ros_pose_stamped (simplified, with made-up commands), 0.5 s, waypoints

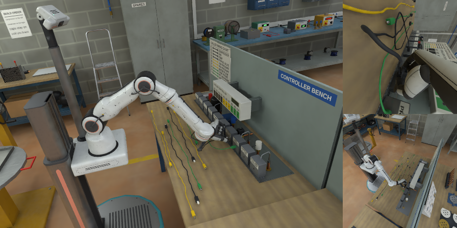R 807 -9 32, 79 0 -62, 0 100 0, 2, tips 25 50 154, 25 83 157, 9 64 88, -14 62 79, -31 60 71. Base. Camera 278 -1170 912, 15 87 -47, 97 -22 -11
pose: {position: {x: 0.8066, y: -0.0094, z: 0.0321}, orientation: {x: 0.000, y: 0.899, z: 0.000, w: 0.438}}
gripper: {position: 0.0020}
thumb: {thumb_x: 0.0250, thumb_y: 0.0505, thumb_z: 0.1545}
index: {index_x: 0.0254, index_y: 0.0832, index_z: 0.1566}
middle: {middle_x: 0.0089, middle_y: 0.0644, middle_z: 0.0877}
ring: {ring_x: -0.0143, ring_y: 0.0615, ring_z: 0.0785}
little: {little_x: -0.0315, little_y: 0.0598, little_z: 0.0714}
base: {forward: 0.0000, left: 0.0000, turn_left: 0.000}

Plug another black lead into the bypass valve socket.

pose: {position: {x: 0.8116, y: -0.0104, z: 0.0317}, orientation: {x: 0.001, y: 0.899, z: 0.000, w: 0.438}}
gripper: {position: 0.0000}
thumb: {thumb_x: 0.0262, thumb_y: 0.0589, thumb_z: 0.1512}
index: {index_x: 0.0275, index_y: 0.0729, index_z: 0.1509}
middle: {middle_x: 0.0094, middle_y: 0.0644, middle_z: 0.0886}
ring: {ring_x: -0.0147, ring_y: 0.0621, ring_z: 0.0785}
little: {little_x: -0.0308, little_y: 0.0599, little_z: 0.0710}
base: {forward: 0.0001, left: 0.0000, turn_left: 0.000}
